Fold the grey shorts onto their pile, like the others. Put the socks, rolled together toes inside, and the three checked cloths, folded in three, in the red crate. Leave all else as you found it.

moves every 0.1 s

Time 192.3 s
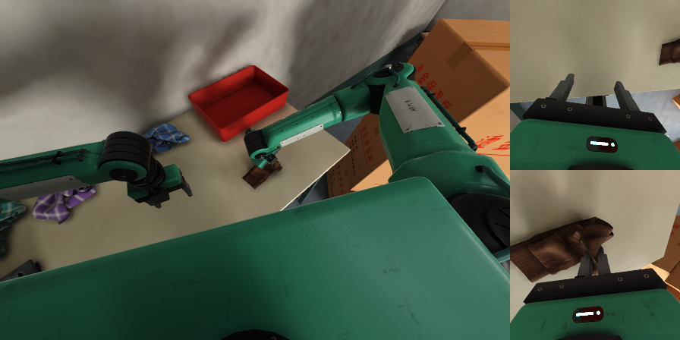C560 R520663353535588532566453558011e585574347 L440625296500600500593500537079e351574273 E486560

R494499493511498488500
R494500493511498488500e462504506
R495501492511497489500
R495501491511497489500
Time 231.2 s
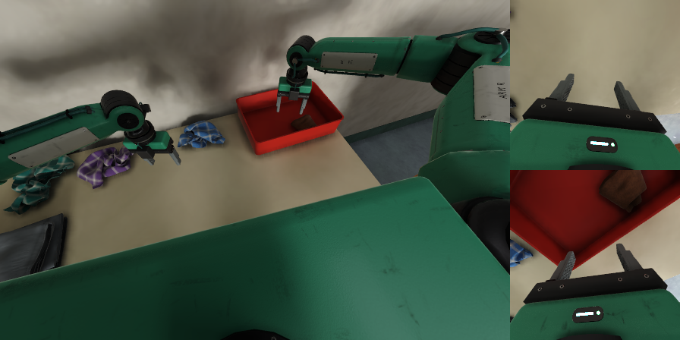C560 R534627389500600500598500481081e611554337 L423629332500600499600500495079e351572273 E486560

R461498490500517501500 L485506532501514500500
R462499490500517501500 L487507529501514500500
R462499491500518500496 L488507528501513500497e507500511
R462500491501518500500 L490507527501511500500e507500511
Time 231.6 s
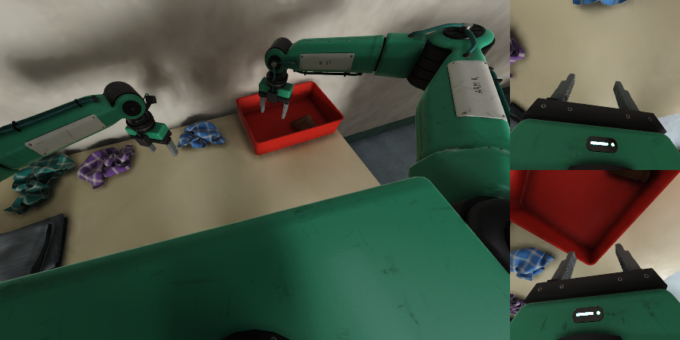C560 R517627386500600500590500455077e600554343 L418632345500600500597500475076e353573277 E486560

R462502492501517501497 L491508525502508499500e507502510
R462506493501517502500 L492510524503506499500e507505509
R461508495502517502496 L492510524503506500494e507505509
R461511496502517502500 L492511523503506500500e508505510
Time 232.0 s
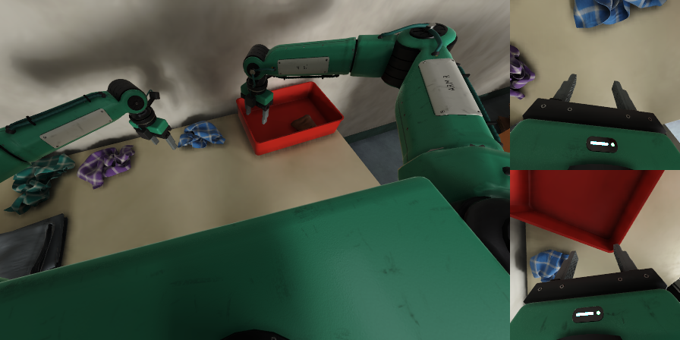C560 R503630384499600502577502436070e587555347 L414636355501600502594500467070e356574281 E486560

R462515496502517502497 L493512522503506499497
R462518497501517502500 L493513520502506499500
R462519498501517501496 L494513519502505499496
R461521499502517501500 L496514518503505499500
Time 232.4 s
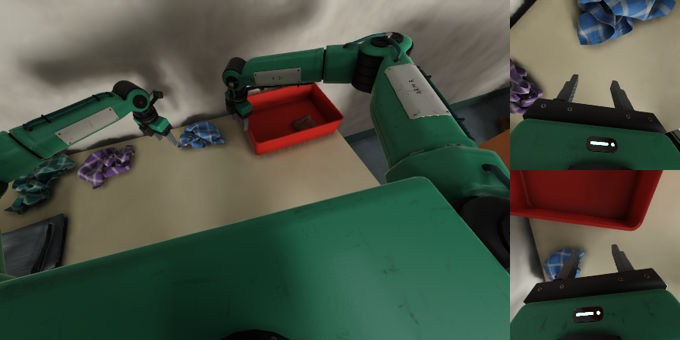C560 R484639383498600504556505417063e572560351 L411643366504600505591499458063e359577284 E486560

R462523500502517502500 L497514517503506500500
R466522500502516502500e463515500 L498513514503505500500
R471519500502513501497e465511499 L499511511502504500497
R480513500501509501500 L499508506501503500500
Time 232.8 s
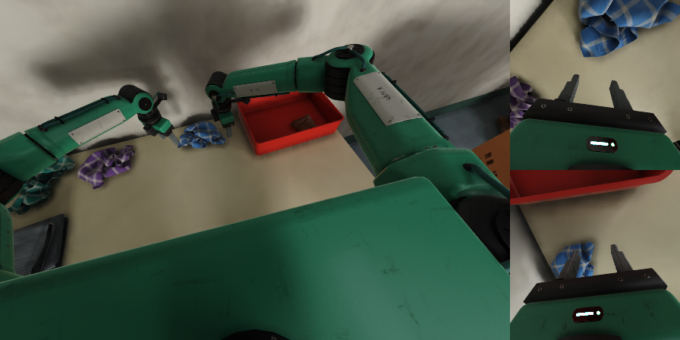C560 R471648384498600507538507408060e556566351 L410648371504600508588500452060e363580286 E486560

R488508500501506501500 L500505503501502500500
hold
R500500499
hold
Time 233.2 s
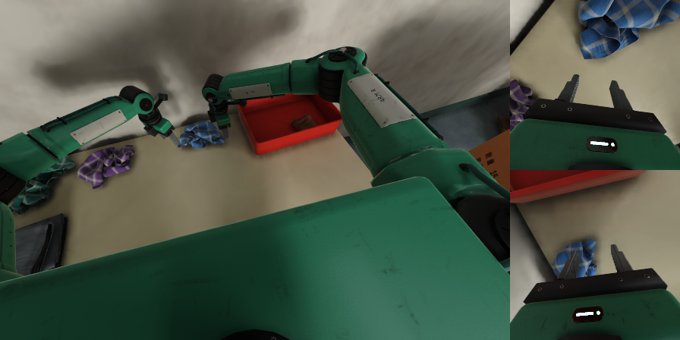C560 R467649384497600508533508406060e553567351 L410650372505600509587500450060e363580287 E486560

hold
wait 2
R502499499 L502499499
R503499499
L502499500
